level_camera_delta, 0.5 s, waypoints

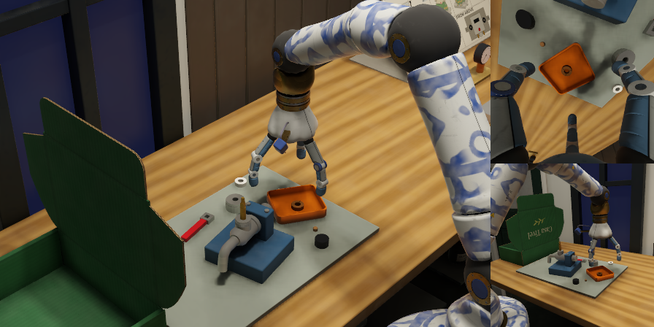R 80 867 1261, 1 100 0, -69 1 72, 129, tips 0 -70 147, 64 37 147, -63 37 147. Base. Camera 957, -1 56 83, 100 1 0

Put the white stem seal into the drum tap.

R447489541500500500465t500511499i481489499m520489499
